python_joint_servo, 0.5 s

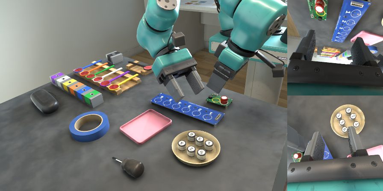R joints -15 57 71 40 36 90, 760 51 122, 25 73 -64, 95 -31 2, 50. L joints -13 44 95 5 39 -78, 646 81 111, 3 -40 -91, 100 5 1, 74. Camera 1181 339 433, -58 -62 -52, -68 73 -11
right.servo_j([-0.259, 0.993, 1.239, 0.703, 0.637, 1.569])
right.gripper.move(0.050)
left.servo_j([-0.233, 0.763, 1.666, 0.094, 0.673, -1.369])
left.gripper.move(0.074)

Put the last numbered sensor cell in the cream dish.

right.servo_j([-0.255, 0.979, 1.257, 0.704, 0.638, 1.563])
